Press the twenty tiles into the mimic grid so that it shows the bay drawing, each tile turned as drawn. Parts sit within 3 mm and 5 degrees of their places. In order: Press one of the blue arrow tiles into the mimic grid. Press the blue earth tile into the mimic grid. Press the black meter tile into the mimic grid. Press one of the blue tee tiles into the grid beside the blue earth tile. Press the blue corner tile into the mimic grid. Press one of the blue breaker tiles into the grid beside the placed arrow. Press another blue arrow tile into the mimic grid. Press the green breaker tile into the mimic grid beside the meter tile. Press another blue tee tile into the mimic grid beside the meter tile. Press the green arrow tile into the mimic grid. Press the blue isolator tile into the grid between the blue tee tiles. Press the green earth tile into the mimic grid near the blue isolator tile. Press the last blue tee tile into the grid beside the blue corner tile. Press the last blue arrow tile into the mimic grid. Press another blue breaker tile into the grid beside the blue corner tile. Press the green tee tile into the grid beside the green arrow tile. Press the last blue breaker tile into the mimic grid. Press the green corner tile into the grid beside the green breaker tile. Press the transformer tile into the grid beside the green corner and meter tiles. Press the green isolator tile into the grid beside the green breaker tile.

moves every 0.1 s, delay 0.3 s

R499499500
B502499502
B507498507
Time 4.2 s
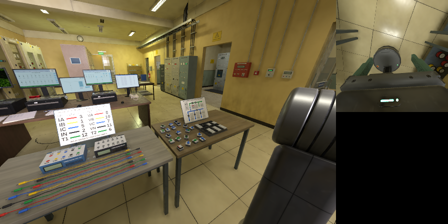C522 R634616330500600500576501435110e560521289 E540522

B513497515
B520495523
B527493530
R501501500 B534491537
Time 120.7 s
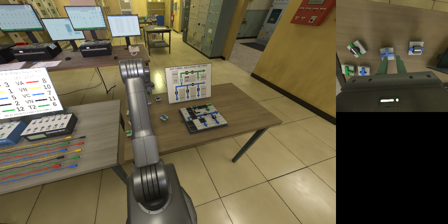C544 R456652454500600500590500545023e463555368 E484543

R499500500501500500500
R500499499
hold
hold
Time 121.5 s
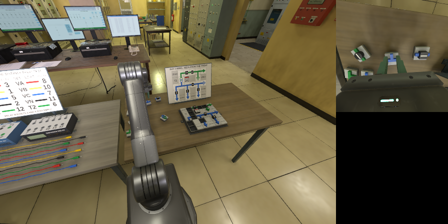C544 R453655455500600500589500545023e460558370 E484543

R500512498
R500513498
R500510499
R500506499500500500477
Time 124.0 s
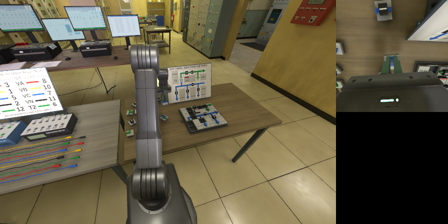C544 R494647435499600500593501537009e482538357 E484543

R560499470500504500500
R559502471500504499500
R555505472500503499500
R544507477500503499500
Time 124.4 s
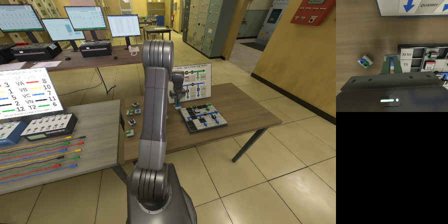C544 R520647423499600500595501532009e494534352 E484543

R532509483
R518508491
R507506496500501500500
R501502499
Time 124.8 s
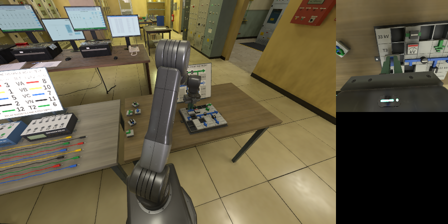C544 R541648413499600500596501528009e506534348 E484543

R500500499
hold
hold
R499503498
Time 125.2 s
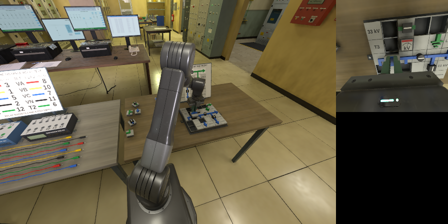C544 R548652410500600500597500526009e509535349 E484543

R500507497
R500511497
R499512498
R499513499
R499513499
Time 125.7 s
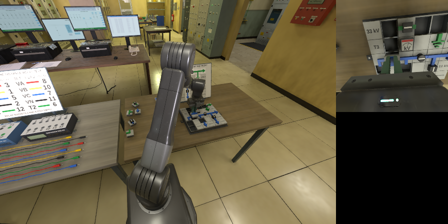C544 R548653409500600500597500526009e509535350 E484543

R500510499
R499507499500500500510
R499503499500500500508
hold
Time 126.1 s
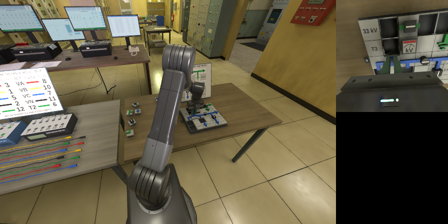C544 R549659409500600500597500526009e510538352 E484543

hold
hold
hold
hold
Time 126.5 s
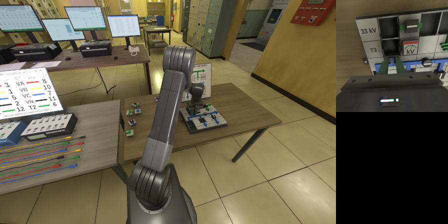C544 R549661409500600500597500526017e510539353 E484543

hold
R500493499
R499485499
R496477499
R489474500500500499506
R476478503
R462485505
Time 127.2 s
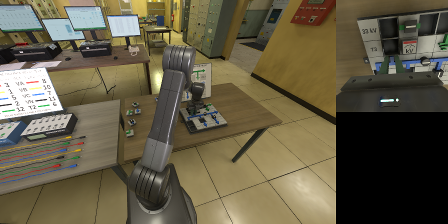C544 R549659409500600500597500526017e510538352 E484543

R450493507500501500500
R441497509
R437499509500501501500
R436499509500501501500
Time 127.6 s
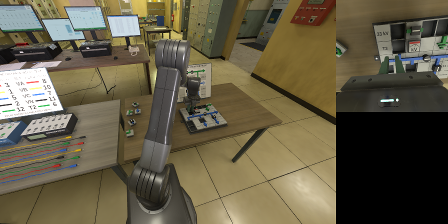C544 R539650411500600500597500526017e503533348 E484543

R436499509500502500500
R436499510
R436499510501501501500
R436499510501501501500
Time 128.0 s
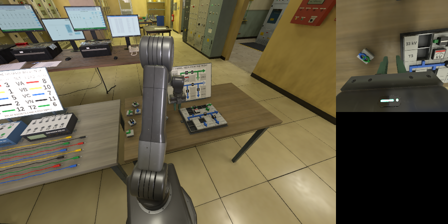C544 R517650414500600500597500524023e491531348 E484543

R436499510
R436499509500501501500
R437499509500501501500
R437500509500501500500
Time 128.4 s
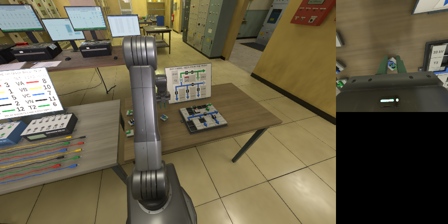C544 R486650419500600500598500522023e478531348 E484543

R438502510500501500500
R442505509500501501500
R454508507501501501500
R467510505
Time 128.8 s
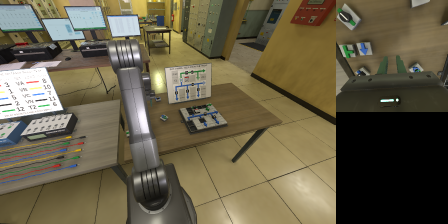C544 R459649423501600500598499520023e465534349 E484543

R481509502
R492506501
hold
hold
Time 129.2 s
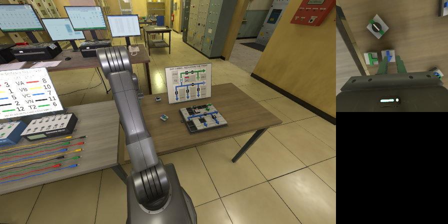C544 R439653426501600500598499519023e454540352 E484543

R501500499
hold
hold
R500499499
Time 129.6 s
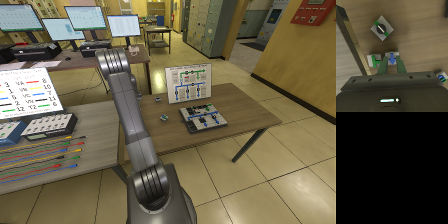C544 R437655426500600500598500519023e453541353 E484543

R500502498500501500500
R500507498
R501512498
R501513498
R501512498
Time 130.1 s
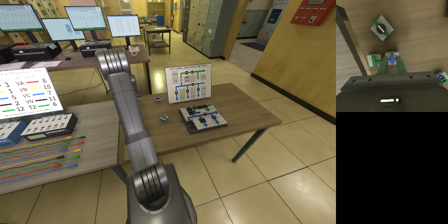C544 R437655426500600500598500519023e453541353 E484543

R500509498
R500505499500500501477
hold
hold
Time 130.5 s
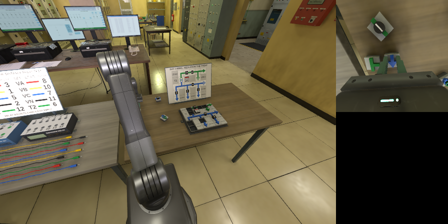C544 R437661426500600500598500518023e452543355 E484543

hold
hold
hold
R501495499
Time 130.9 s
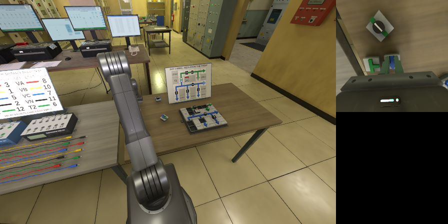C544 R437662425499600500598501518013e452544355 E484543

R501488499
R503479498
R507471497
R518469492
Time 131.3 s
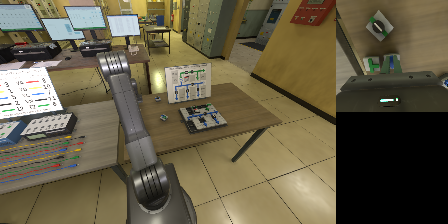C544 R437662425499600500598501518009e452544355 E484543

R532474486
R544483481499499499500
R553492477
R558498475500499500500
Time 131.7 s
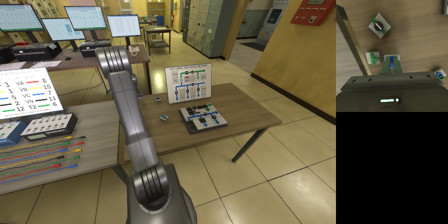C544 R441651424499600500598501518009e456538350 E484543

R560500474500499500500
R560500474500498500500
R560499475
R560499474500499499500
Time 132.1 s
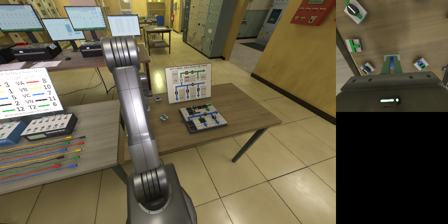C544 R462647415499600500598501519009e467529343 E484543

R560499474500499499500
R559499474499498499500
R559500475
R560500475500499499500
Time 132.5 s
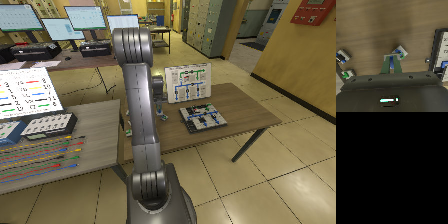C544 R487647405499600500598501521009e479524338 E484543

R560499474500499499500
R559500474
R557503476500499499500
R550506479500498499500
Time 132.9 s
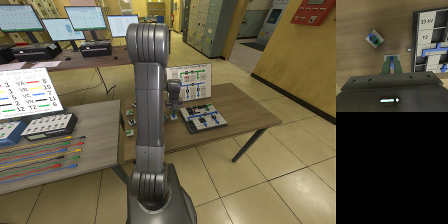C544 R513647395499600500597501523009e490522334 E484543

R538509484
R524509490
R512508495
R504504498
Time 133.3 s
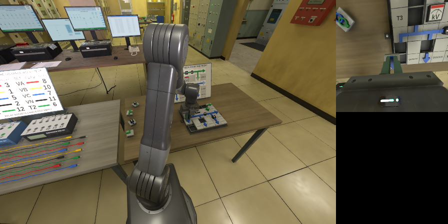C544 R536648385499600500597501525009e501522332 E484543

hold
hold
R500503500
R501508500
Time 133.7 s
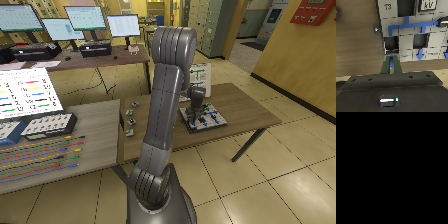C544 R543652382500600500597500526009e505524334 E484543

R500512499500499501500
R500514499
R499514499500500500500
R499513499
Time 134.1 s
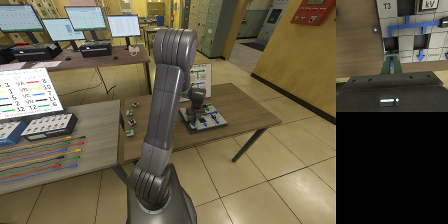C544 R544653383500600500597500526009e506525335 E484543

R499510500
R499507499500500500510
R499503499500500500508
R499503499
